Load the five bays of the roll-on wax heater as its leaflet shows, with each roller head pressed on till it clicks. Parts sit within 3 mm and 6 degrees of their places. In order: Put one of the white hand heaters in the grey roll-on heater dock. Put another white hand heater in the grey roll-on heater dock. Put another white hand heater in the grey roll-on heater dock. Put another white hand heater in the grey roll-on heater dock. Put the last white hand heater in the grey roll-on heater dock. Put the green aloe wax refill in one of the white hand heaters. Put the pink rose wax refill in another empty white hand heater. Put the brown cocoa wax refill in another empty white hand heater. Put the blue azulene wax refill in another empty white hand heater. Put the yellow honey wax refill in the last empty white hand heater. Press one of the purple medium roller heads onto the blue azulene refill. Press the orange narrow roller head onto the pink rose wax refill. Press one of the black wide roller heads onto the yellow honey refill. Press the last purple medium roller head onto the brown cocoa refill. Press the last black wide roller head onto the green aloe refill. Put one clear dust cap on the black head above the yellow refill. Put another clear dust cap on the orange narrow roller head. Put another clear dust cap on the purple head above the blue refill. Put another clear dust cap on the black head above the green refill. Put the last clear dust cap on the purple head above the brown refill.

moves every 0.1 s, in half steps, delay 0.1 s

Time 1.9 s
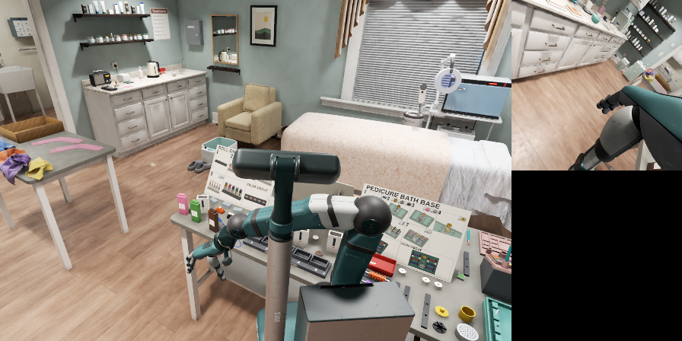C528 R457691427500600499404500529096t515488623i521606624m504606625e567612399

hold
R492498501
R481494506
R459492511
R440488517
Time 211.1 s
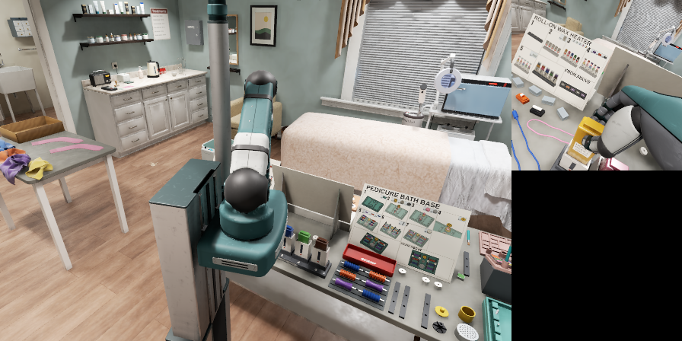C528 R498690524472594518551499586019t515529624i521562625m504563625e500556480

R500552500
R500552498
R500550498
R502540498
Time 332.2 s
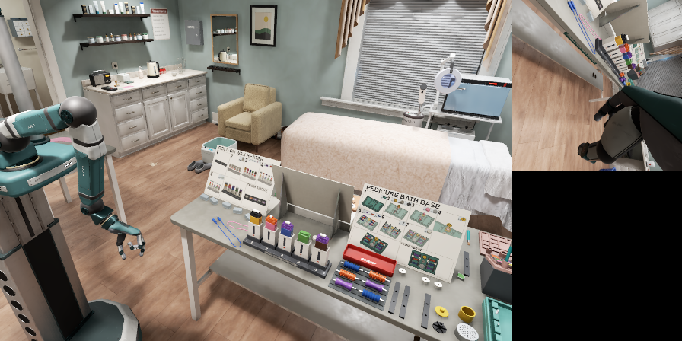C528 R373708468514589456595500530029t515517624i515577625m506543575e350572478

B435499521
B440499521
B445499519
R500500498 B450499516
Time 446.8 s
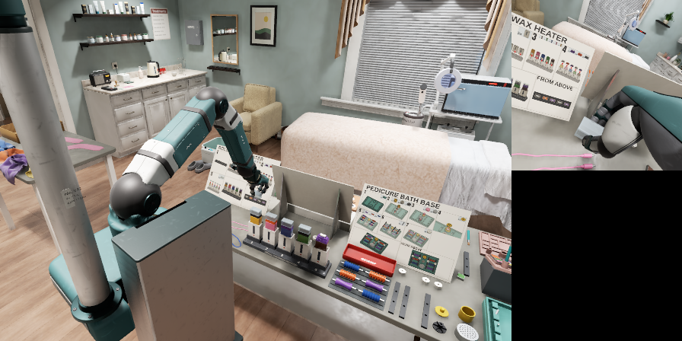C528 R501685537482596522575499566020t515529624i520563625m504565625e468562461

B427498524
B425498524
B424498523
B423498525
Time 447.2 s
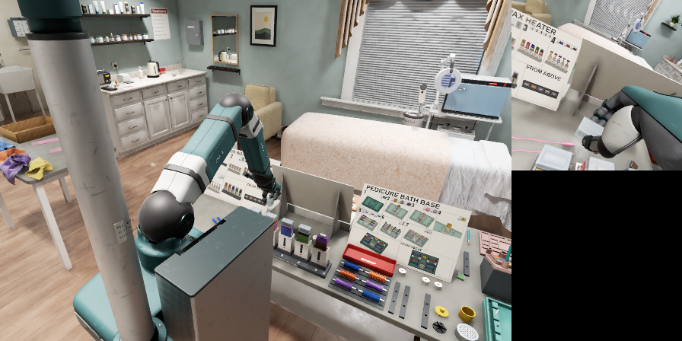C528 R514685522480596520570499571020t515529624i520563625m504565625e487562444

B423498524
Rt500517495m500495499 B424498524
B425498524
B427499523
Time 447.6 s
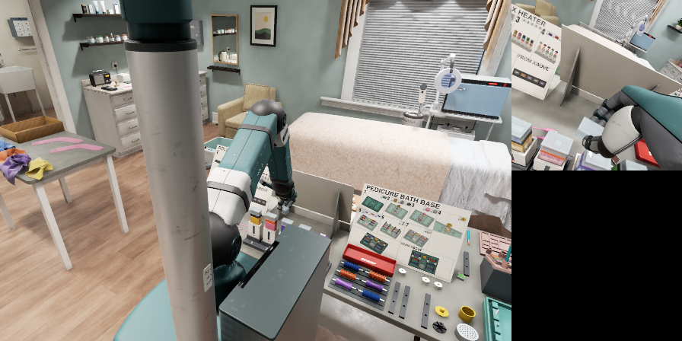C528 R530685508479596519565499576020t514529624i520563625m504565625e508562429

B428499522
B432499523
B435498523
B439499520
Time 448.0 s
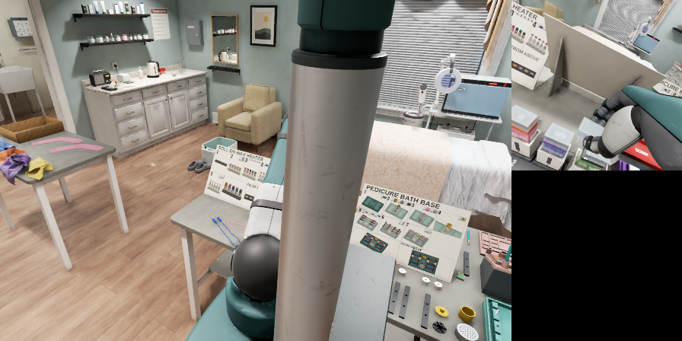C528 R545685496478596517560499580020t513529624i520563625m504565625e528562415

B443499517
R502500500 B448499516
B453499516
B458499513
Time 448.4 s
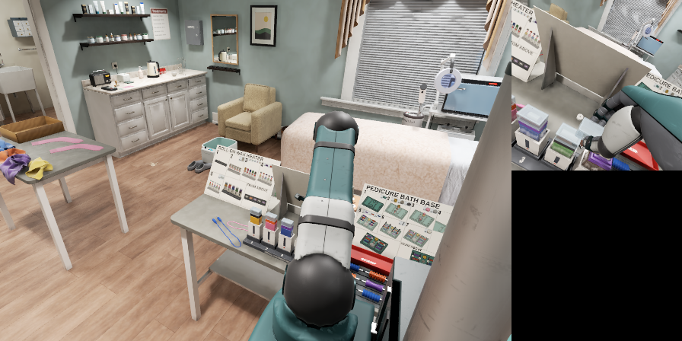C528 R557685488477596516556499583020t513529624i520563625m504565625e544562406

B464499511
B470499509
Rt503517495i500488496m501494498 B477500507
B483500505
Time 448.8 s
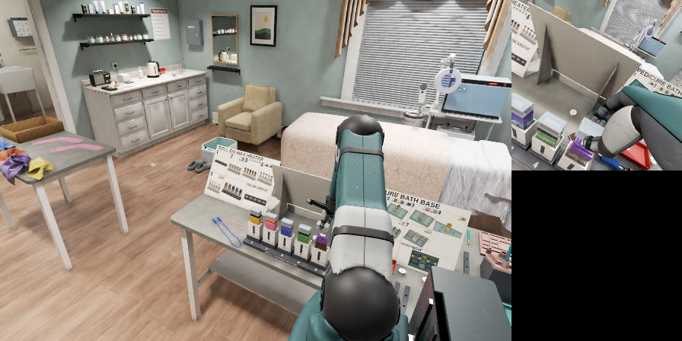C528 R564685483476596516554499584020t513529624i520563625m504565625e554562401

B489500504
hold
hold
hold
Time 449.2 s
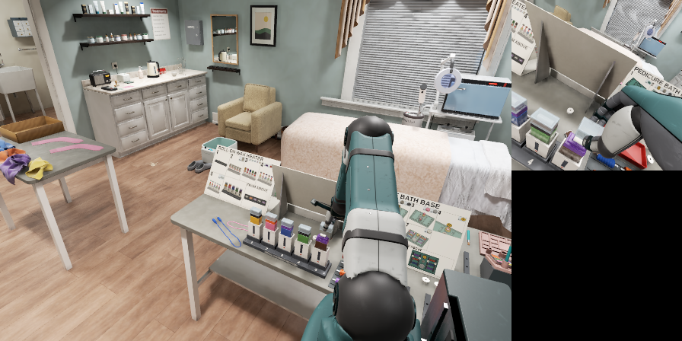C528 R566685482476596515553499585020t514529624i521563625m504565625e556562400

hold
hold
R500502500
R494510503500502502500
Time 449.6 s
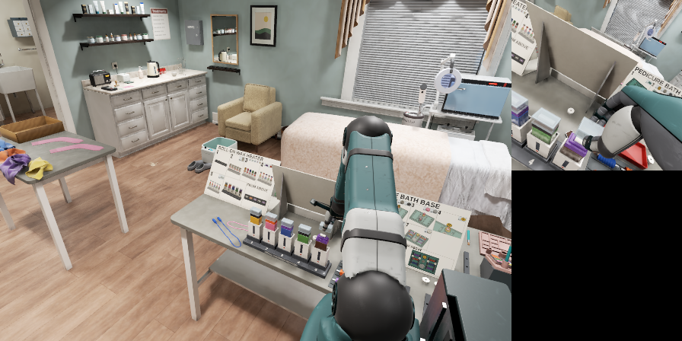C528 R566685482476596515553499585020t514529624i521563625m504565625e556562400

R491520504501504504500
R492528503501504504500
R496532503
R498532502
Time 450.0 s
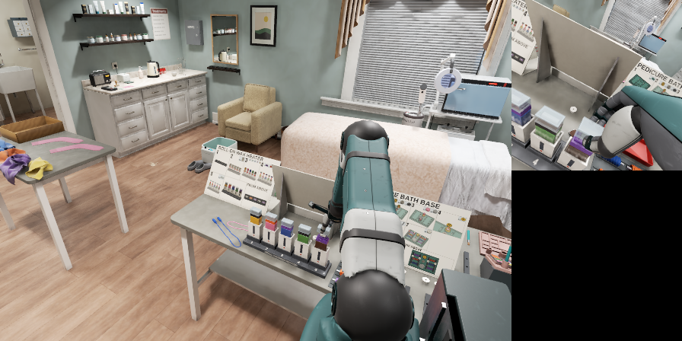C528 R564690483474595516555501584020t514529624i521563625m504565625e555566402

R500530500
R502526500
R502522500
R500512500
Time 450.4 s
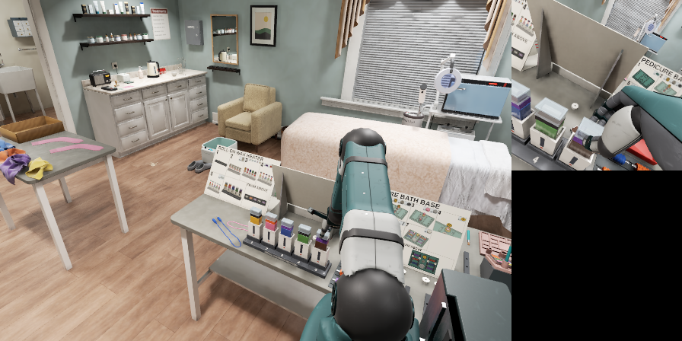C528 R564696483475595516555501584020t514529624i521563625m504565625e556571404

hold
hold
Rt502513496i500491497m500496498
Rt501504499i500497499m500498499
Rt500499500i500501500m500501500
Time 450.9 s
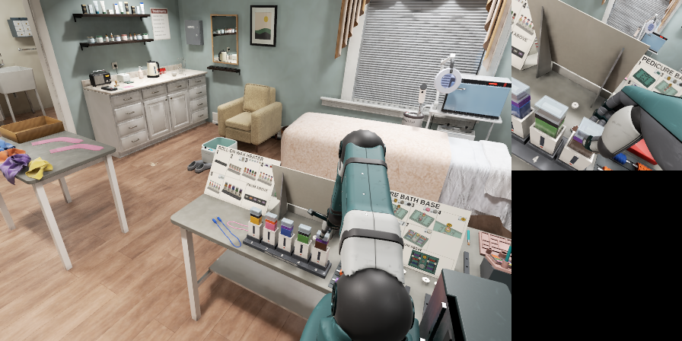C528 R564696483475595516555500584020t514529624i521563625m504565625e556571404

Rt500497500i500503500m500503500
Rt500496500i500505500m500505500
Rt500492500i500510500m500508500
Rt501494500i500507500m500506500
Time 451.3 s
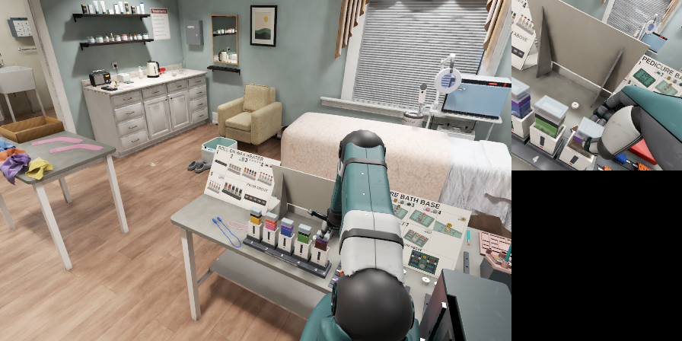C528 R564696483475595516555500584028t514525624i521567625m504569625e556571404

Rt501497500
R500496500
R500486500
R499472496t500494500i500506500m500506500
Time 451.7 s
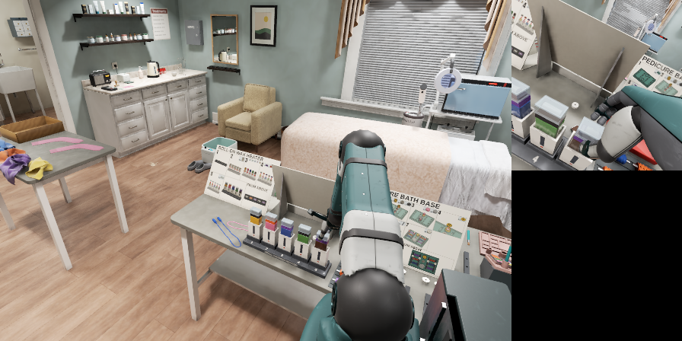C528 R564696483475595516555500584038t515520624i521573625m504574625e556571404

R495456472t500482500i500518500m500518500
R490446447t500480500i500520500m500519500
R487442427500502500500m500514500
R485444417t500493500
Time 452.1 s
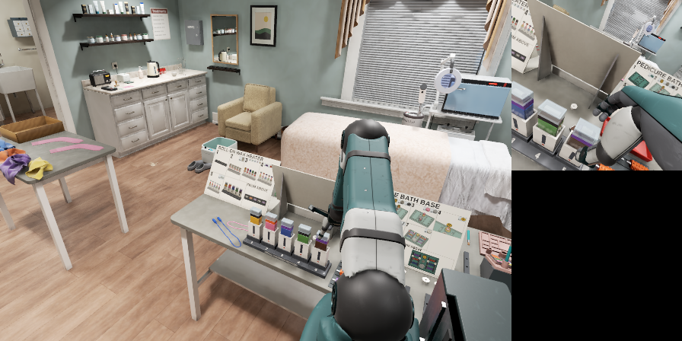C528 R563686476475595517555500584073t515503624i521591626m504591625e555558398

R485446417
R486452423
R489464441
R493476461
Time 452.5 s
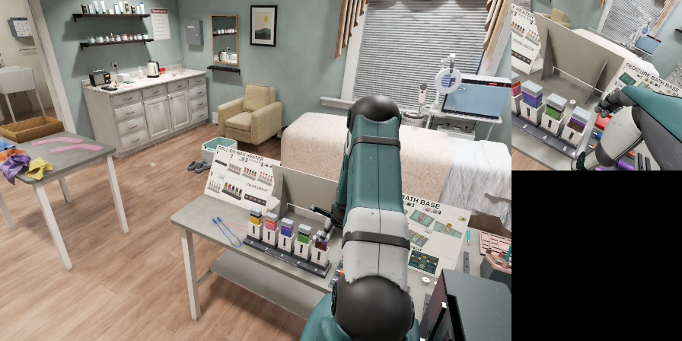C528 R561676460475595517555500583080t515499624i521594625m504594625e554545389

R495488483
hold
hold
R500500500
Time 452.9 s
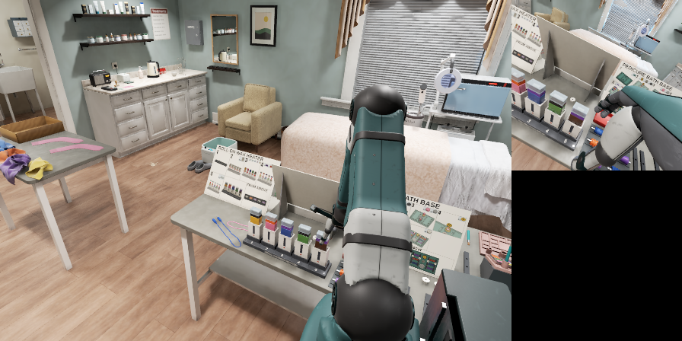C528 R560674456475595517555500583080t515499624i521594625m504594625e553543388

hold
hold
hold
hold
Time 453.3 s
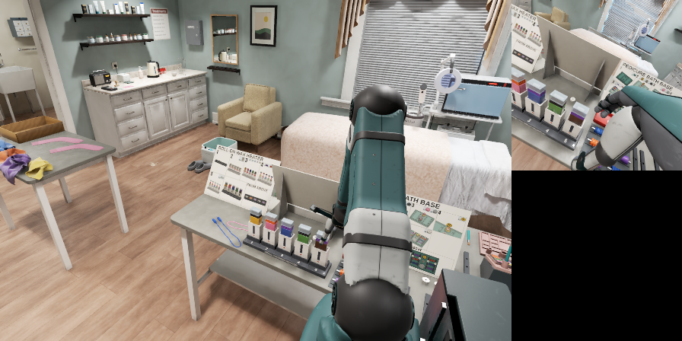C528 R560674456475595516555500583080t515499624i521594625m504594625e553543388

hold
hold
hold
hold
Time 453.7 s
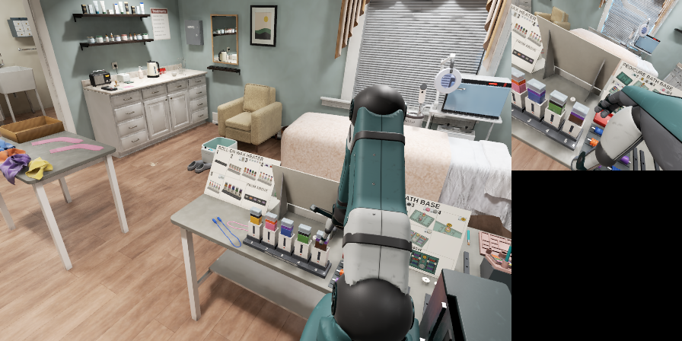C528 R560674456475595516555500583080t515499624i521594625m504594625e553543388

done
